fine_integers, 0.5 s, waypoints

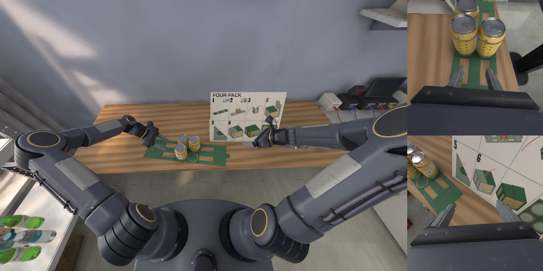R 470 -250 133, 48 48 -73, 68 -73 -2, 95. L 478 221 59, -9 -70 -70, -99 12 0, 48. Base. Head 0 53. Camera 47 0 718, 60 0 -80, 0 -100 0
46991,-24964,13258,-25004,-9742,-9666,9523,47849,22109,5946,16371,-18439,6799,4813,0,0,0,0,9233

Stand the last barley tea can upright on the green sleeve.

46484,-45525,13184,-28608,-2509,-10576,9523,47852,22089,5950,16372,-18441,6803,4813,-2,-5,-1,2,9227
